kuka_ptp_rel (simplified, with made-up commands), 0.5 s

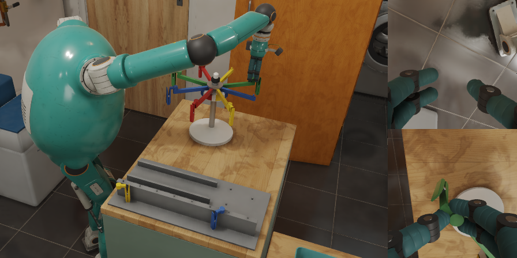R joints 118 63 -93 61 -69 102 -24, 556 -324 1127, -6 -5 -100, -68 -73 8, 1, tips 0 -9 144, 12 5 144, -12 12 145. L joints 17 39 -89 58 -148 18 -47, 65 331 372, -7 -6 -100, -36 -93 9, 30, tips 0 24 146, 12 -23 147, -12 -23 147. Torso joints 469. Base. Camera -249 -1404 1829, 38 72 -58, 90 -44 5

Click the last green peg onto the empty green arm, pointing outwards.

R: PTP_REL {A1 0.97, A2 -0.34, A3 0.29, A4 -1.08, A5 0.06, A6 1.47, A7 -0.31}
R: GRIP(0.0)
R: SET_thumb({thumb_x 0.0, thumb_y -1.3, thumb_z 1.3})
R: SET_index({index_x 0.0, index_y 1.7, index_z 0.7})
L: PTP_REL {A1 -0.13, A2 -0.16, A3 -0.09, A4 -0.35, A5 0.05, A6 -0.27, A7 -0.06}
L: GRIP(30.5)
